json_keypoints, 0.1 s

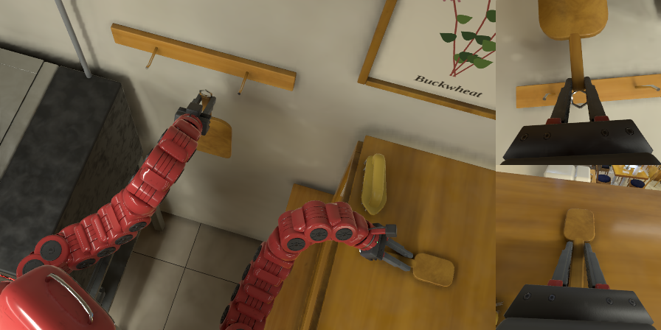R 550 -639 1385, 0 -81 -58, -100 0 0, 23. L 782 -45 1483, 85 1 -53, -1 100 1, 23. Camera 65 -344 2834, 39 10 -92, 29 -96 2
{"right": {"points": [549.6, -542.1, 1455.2, 571.1, -639.4, 1385.0, 528.2, -639.5, 1385.0]}, "left": {"points": [680.0, -46.5, 1546.1, 781.6, -23.3, 1482.7, 782.1, -66.8, 1482.5]}}

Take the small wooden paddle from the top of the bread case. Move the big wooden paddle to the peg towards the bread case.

{"right": {"points": [549.8, -542.3, 1455.3, 559.7, -639.5, 1385.1, 539.7, -639.5, 1385.1]}, "left": {"points": [681.7, -101.2, 1545.2, 785.0, -91.2, 1484.0, 785.0, -111.2, 1484.1]}}
